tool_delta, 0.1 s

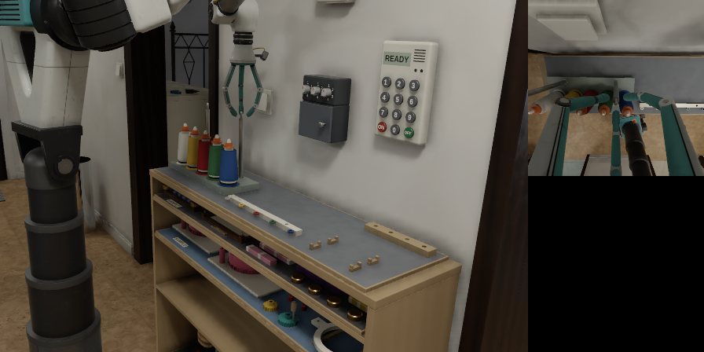R -62 235 1497, 0 100 0, 11 0 -99, 32, tips 0 -21 199, 20 11 199, -20 11 199. Base. Camera 477, 1 28 96, 100 -3 0

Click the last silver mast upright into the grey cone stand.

R500500509500500500480t500512500i490494500m510494500 B500500500
